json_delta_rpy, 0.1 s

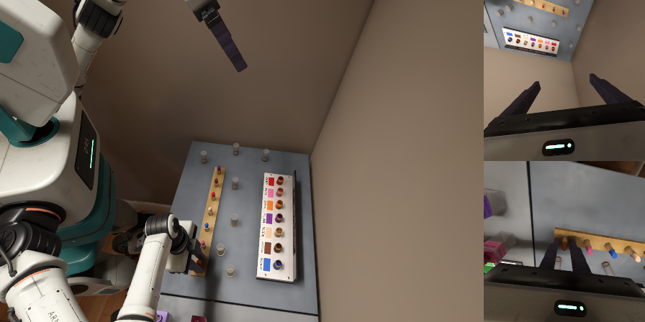R 362 -259 37, 24 -9 -97, 36 93 0, 29. L 533 39 550, 50 0 -87, 0 100 0, 128. Base. Camera 383 -514 858, 21 58 -79, 96 -28 5

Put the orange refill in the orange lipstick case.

{"right": {"grip": 0.00}}
